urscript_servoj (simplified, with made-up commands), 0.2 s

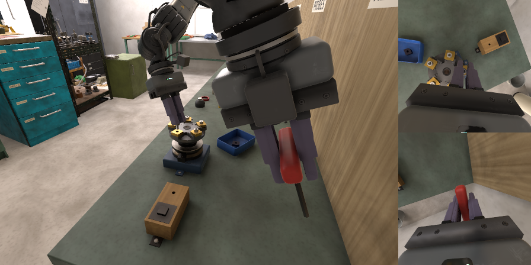R joints 94 37 -124 96 -44 -19 -124, 577 -219 278, 41 2 -91, 91 -1 41, 21. L joints 58 36 -115 117 -19 -56 -80, 329 55 171, 41 -27 -87, -55 -84 0, 12. Torso joints 649. Base. Camera 526 -423 424, -24 84 -50, 96 28 1
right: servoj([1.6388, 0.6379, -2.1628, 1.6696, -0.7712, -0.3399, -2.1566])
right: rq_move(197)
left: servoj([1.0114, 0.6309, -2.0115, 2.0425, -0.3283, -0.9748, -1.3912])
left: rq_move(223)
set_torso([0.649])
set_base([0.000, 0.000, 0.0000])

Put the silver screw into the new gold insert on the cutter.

right: rq_move(254)
left: servoj([1.0096, 0.6288, -2.0125, 2.0418, -0.3272, -0.9766, -1.3914])
left: rq_move(255)
set_base([0.000, 0.000, 0.0001])
